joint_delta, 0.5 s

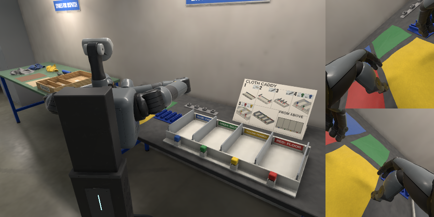R joints 77 48 -80 121 51 -101 121, 533 -58 108, -1 0 -100, 84 -55 -1, 54, tips 17 12 124, 27 82 125, 6 83 124, -16 81 121. L joints 56 52 -52 103 60 -62 25, 642 93 112, 0 0 -100, -83 56 0, 53, tips 17 -12 124, 27 -81 125, 6 -81 125, -16 -82 121. Torso joints 606. Base. Camera -797 -340 728, 90 8 -43, 7 -100 -4

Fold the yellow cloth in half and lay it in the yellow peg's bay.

R480490453485459537522496t500501500i500498501m500497500r500499500 L468484480484466537494498t500498500i500501500m500501500r500501500 T495 B500500500
